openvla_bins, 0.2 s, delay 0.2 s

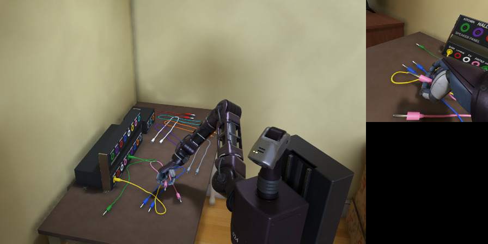R -78 281 1537, -4 100 6, -100 -4 5, 3, tips 14 27 90, 16 48 91, 6 37 53, -8 36 48, -18 35 43. Base. Camera 1054, 1 -88 -48

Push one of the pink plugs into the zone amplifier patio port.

122 122 139 127 153 142 0 128 128 128 128 128 128 128 128 128 128 128 128 128 128 128 128 128 128
